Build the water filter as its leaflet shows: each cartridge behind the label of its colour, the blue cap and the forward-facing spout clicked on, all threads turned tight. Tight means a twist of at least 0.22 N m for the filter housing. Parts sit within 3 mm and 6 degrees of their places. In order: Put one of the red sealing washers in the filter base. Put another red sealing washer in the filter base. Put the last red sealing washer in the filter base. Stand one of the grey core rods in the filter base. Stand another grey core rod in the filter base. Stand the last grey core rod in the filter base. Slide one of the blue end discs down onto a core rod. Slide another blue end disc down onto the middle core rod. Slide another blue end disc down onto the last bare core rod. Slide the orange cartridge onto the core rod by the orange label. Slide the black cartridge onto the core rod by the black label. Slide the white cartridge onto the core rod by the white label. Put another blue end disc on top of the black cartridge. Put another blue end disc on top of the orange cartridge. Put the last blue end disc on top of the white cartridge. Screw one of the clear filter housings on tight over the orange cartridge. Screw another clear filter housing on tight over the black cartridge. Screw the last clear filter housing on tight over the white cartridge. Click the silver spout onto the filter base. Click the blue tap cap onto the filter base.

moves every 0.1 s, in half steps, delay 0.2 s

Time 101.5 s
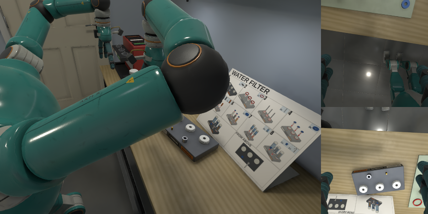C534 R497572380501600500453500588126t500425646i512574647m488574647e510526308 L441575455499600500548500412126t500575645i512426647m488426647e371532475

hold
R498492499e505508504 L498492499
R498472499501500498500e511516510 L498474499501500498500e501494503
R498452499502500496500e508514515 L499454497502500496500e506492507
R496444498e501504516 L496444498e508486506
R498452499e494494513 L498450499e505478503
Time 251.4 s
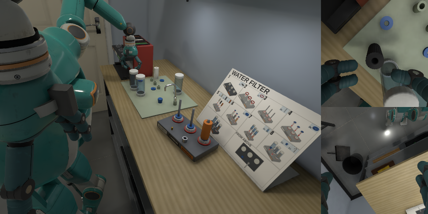C534 R465556292500600499505501600126t500425646i512574647m488574647e417520239 L458615524500600499593500464044t500531629i512470631m488469631e401512504

L500500500
hold
L500502500
L502516501
L504528502
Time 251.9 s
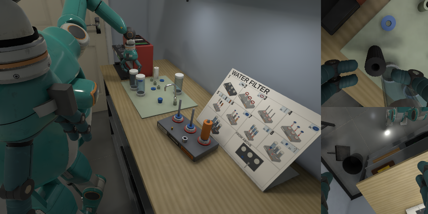C534 R465556292500600499505501600126t500425646i512574647m488574647e417519239 L458619524500600500593500464044t500531629i512470631m488469631e403513505

L503534499
L501530498
L500518500
hold
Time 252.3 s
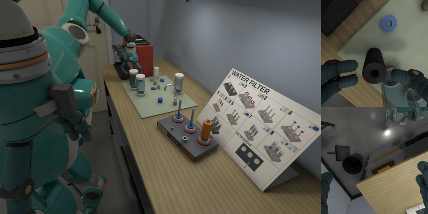C534 R465556292500600499505501600126t500425646i512574647m488574647e417519239 L458624524500600500593500464044t500531629i512470631m488469631e406515506

hold
Lt500494500i500504500m500504500
Lt500493500i500505500m500505500
Li500505500m500505500
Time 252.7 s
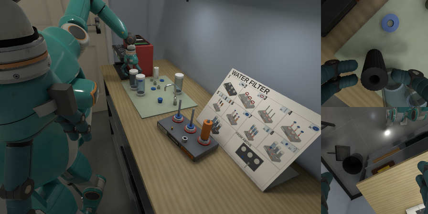C534 R465555292500600499505501600126t500425646i512574647m488574647e417519239 L458626524500600500593500464044t500531629i512470631m488469631e407516507

Li500505500m500505500
Li500505500m500505500
Lt500499500i500505500m500505500
Lt500498500i500505500m500505500
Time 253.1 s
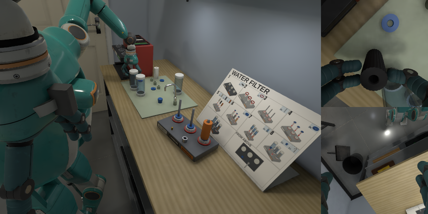C534 R465556292500600499505501600126t500425646i512574647m488574647e417519239 L458626524500600500593500464032t500525629i512476630m488475631e407516507

Lt500502500i500502500m500505500
Lt500501500m500501500
Lt500498499i500502499m500501499
Lt500494497i500503498m500502498
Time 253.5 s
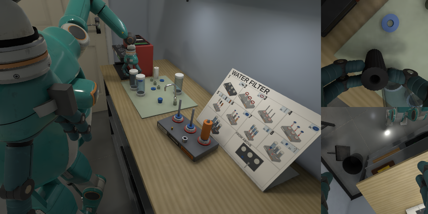C534 R465556292500600499505501600126t500425646i512574647m488574647e417519239 L458626524500600500593500464028t500525630i512479631m488480631e407516507

Lt500496498i500502499m500501499
Lt500496498i500503499m500502499
L500496500t500497499
L500492500t500495499i500504499m500504499
